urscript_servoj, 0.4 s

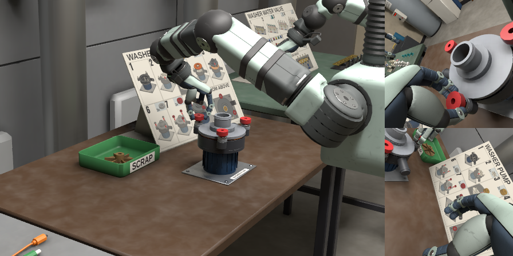R joints 154 73 59 127 70 -18 -59, 406 -264 203, -3 2 -100, 87 49 -2, 60, tips 13 3 105, 20 76 106, 5 76 105, -9 34 55. L joints 123 8 38 71 -3 -71 -101, 500 10 140, -1 0 -100, 57 82 0, 22, tips 13 -22 104, 20 -56 105, 6 -57 105, -9 -35 48. Torso joints 658. Base. Camera -331 1405 643, 49 -81 -32, -85 -53 3
servoj([2.6810, 1.2804, 1.0326, 2.2163, 1.2160, -0.3110, -1.0239]) # right
rq_move(66) # right
set_thumb([0.013, 0.003, 0.105]) # right
set_index([0.020, 0.076, 0.106]) # right
set_middle([0.005, 0.076, 0.105]) # right
set_ring([-0.009, 0.034, 0.055]) # right
servoj([2.1544, 0.1350, 0.6627, 1.2456, -0.0554, -1.2310, -1.7583]) # left
rq_move(185) # left
set_thumb([0.013, -0.022, 0.104]) # left
set_index([0.020, -0.056, 0.105]) # left
set_middle([0.006, -0.057, 0.105]) # left
set_ring([-0.009, -0.035, 0.048]) # left
set_torso([0.658])
set_base([0.000, 0.000, 0.0000])

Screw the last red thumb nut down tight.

servoj([2.6824, 1.2794, 1.0342, 2.2200, 1.2162, -0.3115, -1.0192]) # right
rq_move(65) # right
servoj([1.9893, -0.1212, 0.5597, 0.7924, -0.3241, -1.8068, -2.1253]) # left
rq_move(231) # left
set_thumb([0.014, -0.025, 0.104]) # left
set_index([0.020, -0.054, 0.105]) # left
set_middle([0.006, -0.055, 0.105]) # left
set_base([0.000, 0.000, 0.0002])
